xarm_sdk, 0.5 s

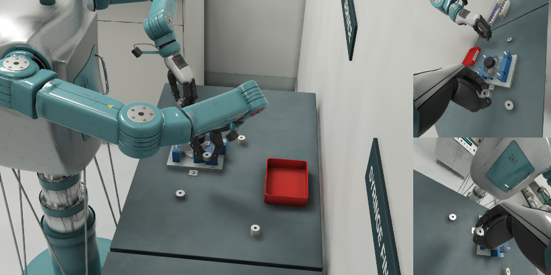R 462 -121 104, 1 0 -100, -92 39 -1, 17, tips 14 31 124, 24 62 125, 6 63 125. L 359 121 102, 0 1 -100, -79 62 1, 17, tips 14 -31 124, 24 -63 125, 7 -62 125. Base. Camera 600 -1296 1062, -9 79 -61, 99 12 0
right.set_servo_cartesian([461.8, -121.2, 104.2, -179.5, 0.0, -113.1])
right.set_gripper_position(147)
right.move_thumb(14.0, 30.9, 123.8)
right.move_index(23.9, 62.1, 125.1)
right.move_middle(6.0, 62.8, 125.4)
left.set_servo_cartesian([359.0, 121.3, 102.3, 179.6, 0.2, -128.1])
left.set_gripper_position(152)
left.move_thumb(14.5, -30.7, 123.7)
left.move_index(24.2, -63.5, 125.0)
left.move_middle(6.6, -62.2, 125.2)
base.move(0.0, 0.0, 0.0)

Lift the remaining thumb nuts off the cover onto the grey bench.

right.set_servo_cartesian([447.8, -214.0, 63.4, -179.7, -0.1, -133.3])
right.set_gripper_position(18)
right.move_thumb(15.1, 44.2, 119.9)
right.move_index(22.4, 54.0, 122.5)
right.move_middle(5.8, 55.4, 122.5)
left.set_servo_cartesian([350.8, 209.8, 63.8, 180.0, -0.1, -161.7])
left.set_gripper_position(17)
left.move_thumb(17.5, -44.7, 119.8)
left.move_index(22.9, -57.2, 123.1)
left.move_middle(5.6, -56.2, 122.2)
